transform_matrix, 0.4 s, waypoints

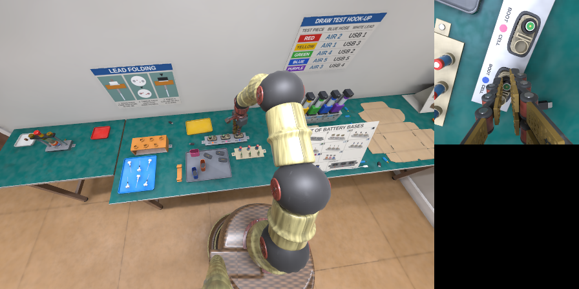R 650 70 65, 0 0 -100, 86 50 0, 10. Base. Camera 47 193 930, 51 0 -86, 1 -100 0
matrix: -0.503 0.864 0.003 0.650 0.864 0.503 0.000 0.070 -0.001 0.003 -1.000 0.065; gripper: 0.010
base: 0.000 0.000 0.000

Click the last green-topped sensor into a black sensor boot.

matrix: -0.503 0.864 0.003 0.649 0.864 0.503 0.000 0.070 -0.001 0.003 -1.000 0.063; gripper: 0.025
